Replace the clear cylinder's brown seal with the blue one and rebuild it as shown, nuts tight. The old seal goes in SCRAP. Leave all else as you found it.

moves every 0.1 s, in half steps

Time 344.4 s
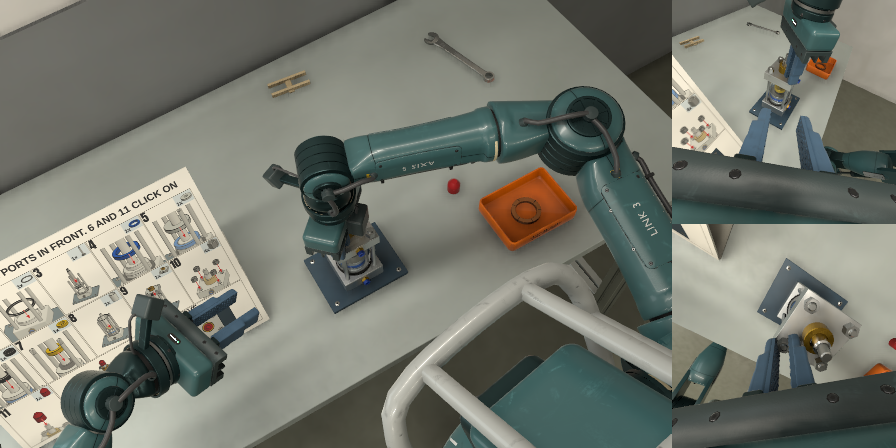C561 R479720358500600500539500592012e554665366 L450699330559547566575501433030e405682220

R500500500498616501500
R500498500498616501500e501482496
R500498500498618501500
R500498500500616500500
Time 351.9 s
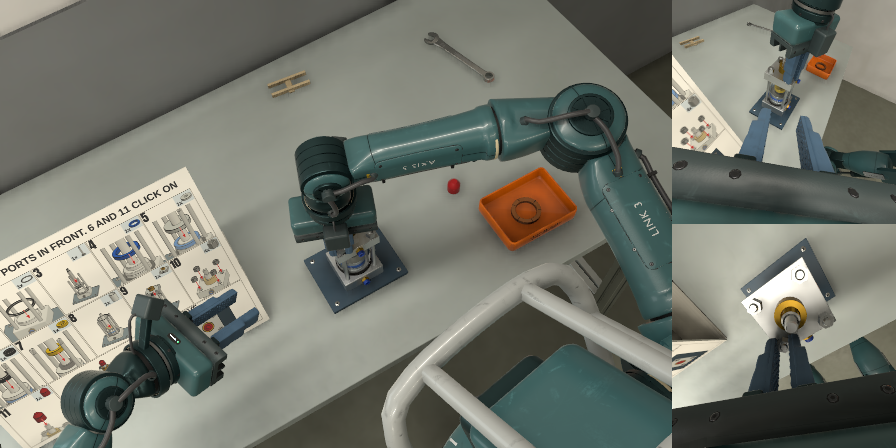C561 R479720358500600500600500502012e554663365 L450699330559547566575501433030e405682220

R500500500498618501500
R500500500498616501500
R500500500498616501500
R500500500498592501500
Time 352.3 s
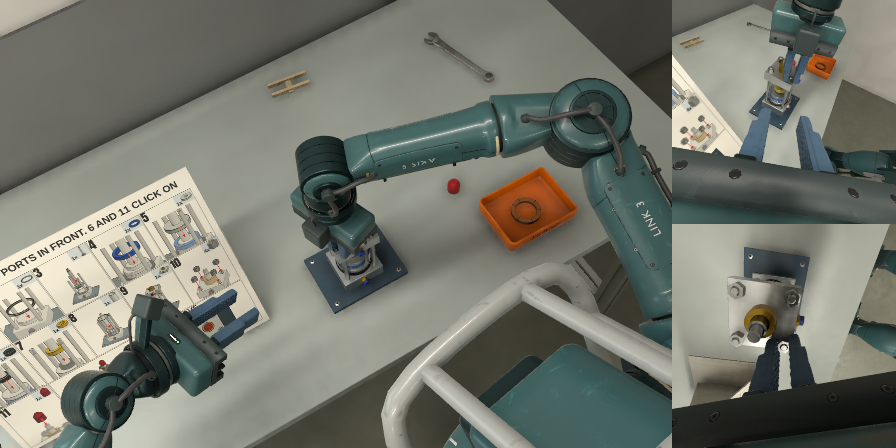C561 R479720358500600500576500435012e554660364 L450699330559547566575501433030e405682220

R500500500500546500500
R500500500500514500500
hold
hold
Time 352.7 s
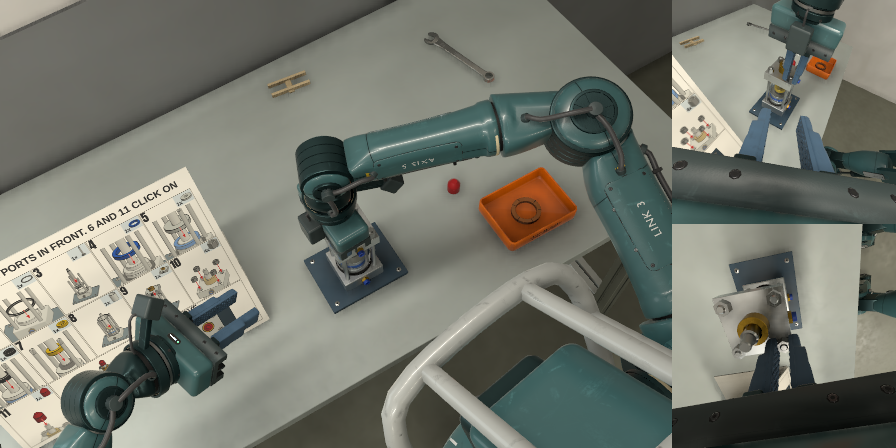C561 R479720358500600500552500414012e554659364 L450699330559547566575501433030e405682220

R500500500500500500514
R500500500500500500506
hold
hold
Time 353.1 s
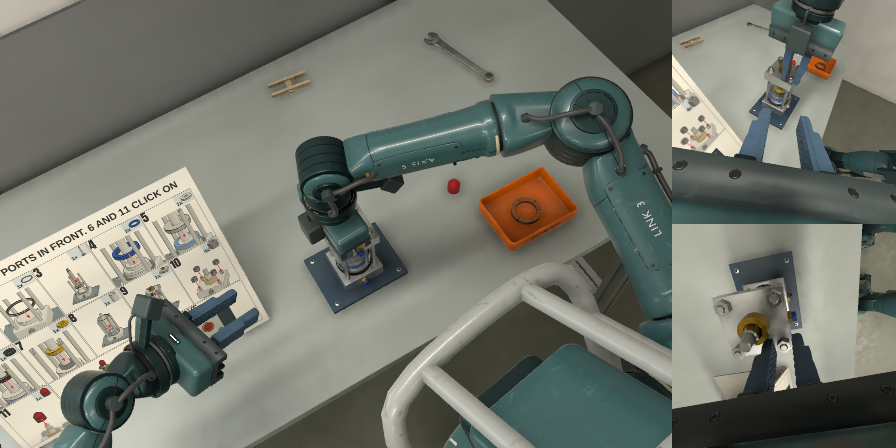C561 R479720358500600500552500414018e554659364 L450699330559547566575501433030e405682220

hold
hold
R500492500500474500500
R498478501500426500500
R498476501500394500500
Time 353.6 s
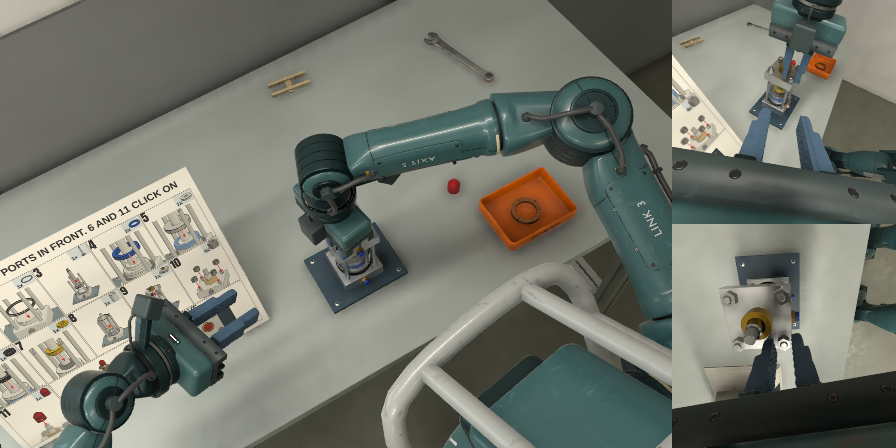C561 R479718358500600500570500428018e554659364 L450699330559547566575501433030e405682220

R499486498502384499500
R502496499502384499500
R500500500502384499500
R500500500500384500500
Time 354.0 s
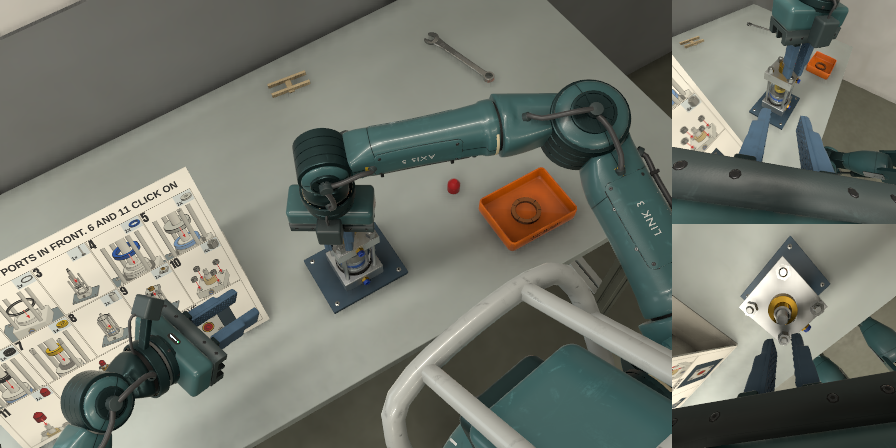C561 R479716358500600500600500503018e554662365 L450699330559547566575501433030e405682220

R500500500502384499500
R500500500502384499500
R500502500500384500500
R500500500500386500500
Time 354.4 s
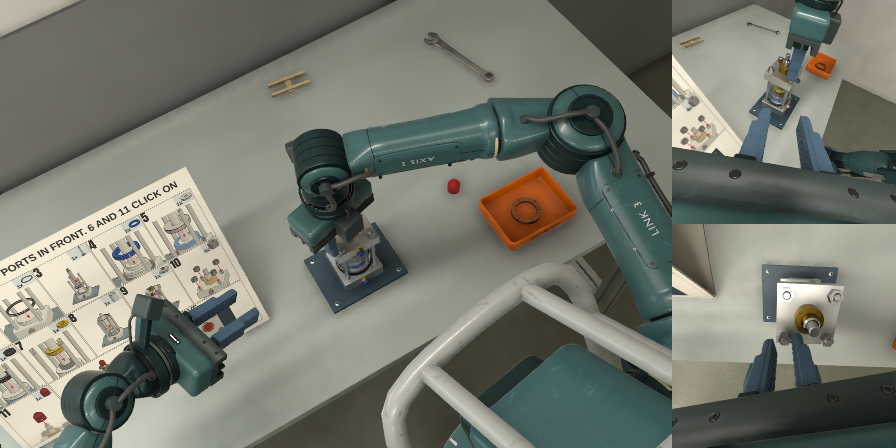C561 R479716358500600500565500576018e554665365 L450699330559547566575501433030e405682220

R501500502500384500500
R500500500502384499500
R500500500502386499500e500504500
R499500498500384500500
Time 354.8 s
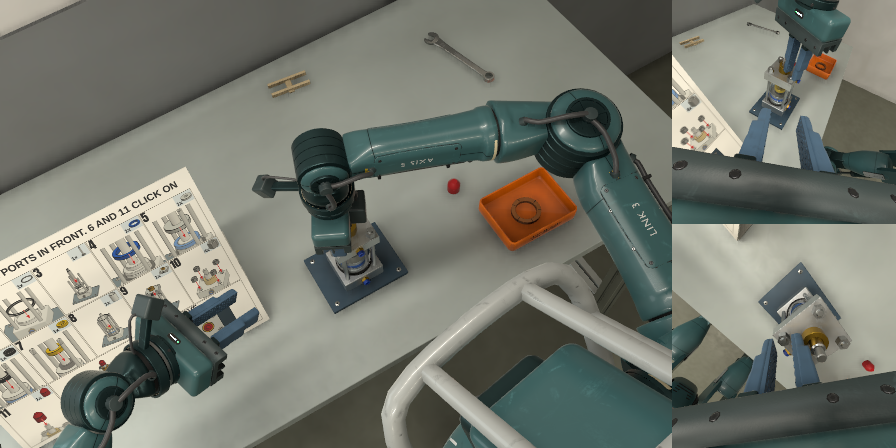C561 R479716358500600500499500600018e553667366 L450699330559547566575501433030e405682220

R500500500500382500500
R500500500500384500500
R500500500500386500500
R500508500500384500500
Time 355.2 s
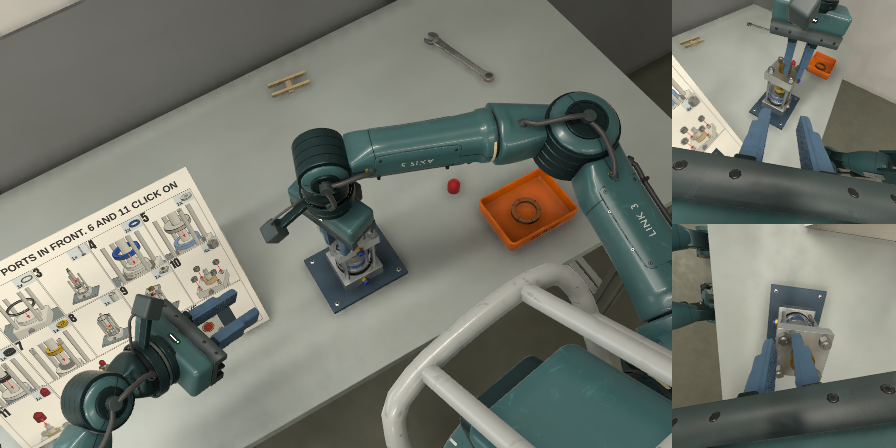C561 R479716358500600500418500558018e553669366 L450699330559547566575501433030e405682220

R500522500501382502500
R500526500501404502500
R500514500502450499500
R500504500
